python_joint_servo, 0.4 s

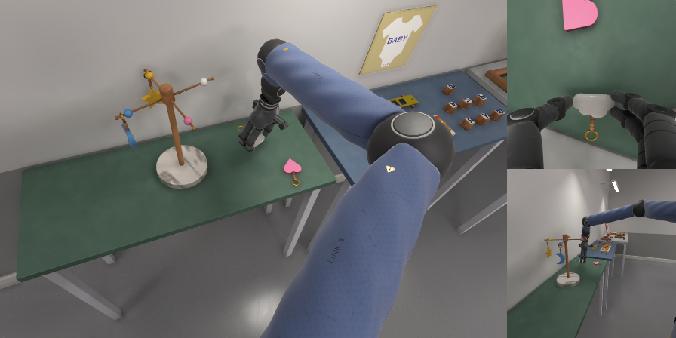R joints 99 27 -112 72 -67 15 -10, 962 -179 68, 7 12 -99, -85 52 1, 63, tips 0 -43 176, 15 42 178, -15 43 178. Torso joints 652. Base. Camera 247 -264 862, 59 7 -80, 21 -98 6
arm.servo_j([1.730, 0.463, -1.961, 1.262, -1.168, 0.259, -0.183])
arm.gripper.move(0.063)
arm.move_thumb(0.000, -0.043, 0.176)
arm.move_index(0.015, 0.042, 0.178)
arm.move_middle(-0.015, 0.043, 0.178)
torso.move(0.652)
base.move(0.000, 0.000, 0.000)

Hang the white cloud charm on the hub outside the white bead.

arm.servo_j([1.689, 0.721, -1.822, 1.597, -0.952, 0.177, -0.067])
arm.gripper.move(0.048)
arm.move_thumb(0.000, -0.032, 0.175)
arm.move_index(0.015, 0.033, 0.176)
arm.move_middle(-0.015, 0.033, 0.177)
